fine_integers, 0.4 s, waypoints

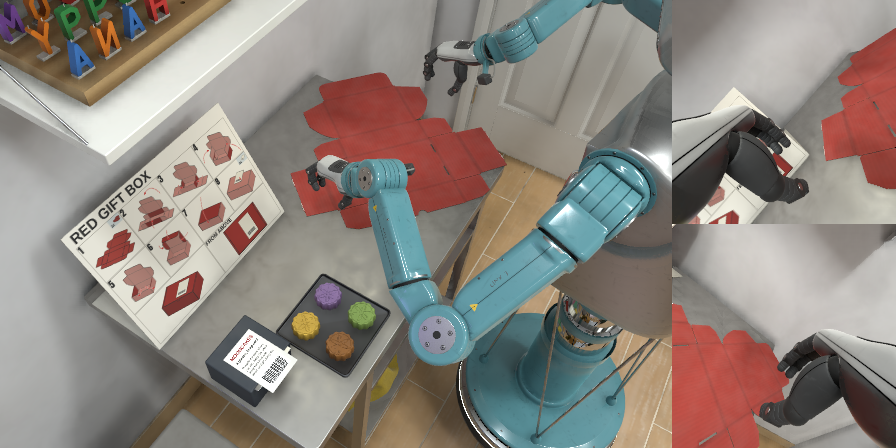R 542 -32 207, 20 3 -98, 98 8 20, 48, tips 15 15 124, 21 78 126, 4 78 125. L 505 358 170, 19 0 -98, -98 0 -19, 49, tips 15 -14 124, 21 -78 126, 4 -78 125. Base. Camera -66 915 1116, 43 -43 -80, -71 -71 0
54232,-3201,20699,20345,22066,2340,4832,1522,1470,12446,2103,7773,12560,417,7832,12540,50515,35811,16997,-21155,21255,-2088,4857,1533,-1441,12446,2102,-7775,12559,419,-7823,12537,0,0,0

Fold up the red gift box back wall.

54878,-6769,15896,19304,21975,3491,4524,1524,1646,12447,2102,7694,12461,418,7648,12539,59107,30621,13519,-20486,20587,-3231,4518,1535,-1685,12449,2101,-7619,12560,422,-7795,12513,4,0,-3
